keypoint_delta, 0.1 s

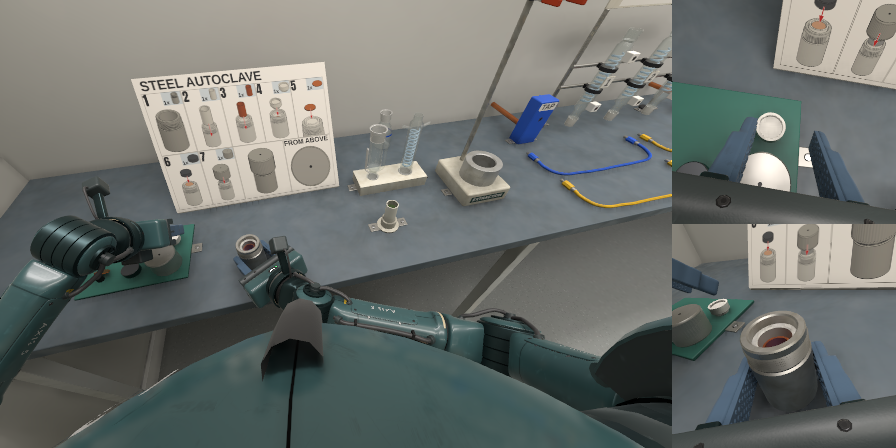R -175 461 312, -66 30 69, 73 0 69, 49. L -353 421 340, -12 72 69, 99 1 17, 50. Base. Head -7 49. Camera 492, 0 76 65, 100 0 0

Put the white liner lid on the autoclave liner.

R500499500507500506493500493 L491505502497499500498499497 B500500500
